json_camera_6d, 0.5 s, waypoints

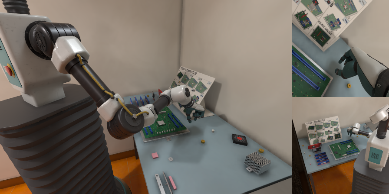R 266 128 762, 9 90 42, 89 -26 37, 11, tips 15 28 125, 15 65 126, 6 44 74, -10 40 66, -21 39 59. Base. Camera 510, -6 -91 -41
{"arm": {"position": [0.266, 0.128, 0.762], "rotation": [-0.443, -0.346, 0.827, 0.892, -0.262, 0.369], "gripper": 0.011, "thumb": [0.015, 0.028, 0.125], "index": [0.015, 0.065, 0.126], "middle": [0.006, 0.044, 0.074], "ring": [-0.010, 0.040, 0.066], "little": [-0.021, 0.039, 0.059]}, "base": [0.000, 0.000, 0.000]}

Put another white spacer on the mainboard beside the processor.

{"arm": {"position": [0.374, 0.152, 0.740], "rotation": [-0.325, -0.366, 0.872, 0.941, -0.218, 0.260], "gripper": 0.011, "thumb": [0.015, 0.027, 0.125], "index": [0.015, 0.065, 0.126], "middle": [0.006, 0.043, 0.074], "ring": [-0.010, 0.040, 0.066], "little": [-0.021, 0.040, 0.059]}, "base": [0.000, 0.000, 0.000]}
